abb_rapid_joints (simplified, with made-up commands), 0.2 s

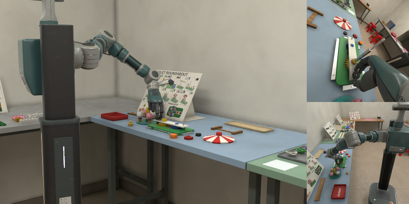R joints 106 27 120 95 31 56 -69, 159 -564 56, 0 0 -100, -96 29 0, 22, tips 14 29 124, 24 66 125, 5 66 125, -10 41 56, -22 42 51. Torso joints 655. Base. Camera -1556 307 424, 89 -44 -15, -44 -90 0
MoveAbsJ [105.6,27.0,120.4,95.4,31.2,56.5,-69.4], v10, fine, tool0;
g_MoveTo 22.2;
Set_thumb [14.0,28.9,124.1];
Set_index [23.8,66.4,125.1];
Set_middle [4.7,65.8,125.4];
Set_ring [-9.9,41.2,56.4];
Set_little [-21.8,41.6,51.1];
Set_torso [655.4];
Set_base [0.0,0.0,0.0];

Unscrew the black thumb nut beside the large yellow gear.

MoveAbsJ [104.9,30.5,119.6,90.9,34.3,65.2,-61.0], v100, fine, tool0;
g_MoveTo 26.2;
Set_thumb [15.0,27.3,124.1];
Set_index [23.8,69.4,125.1];
Set_middle [5.2,67.1,125.2];
Set_ring [-10.0,41.0,56.3];
Set_little [-21.4,41.7,51.0];
Set_base [0.1,-0.1,0.0];
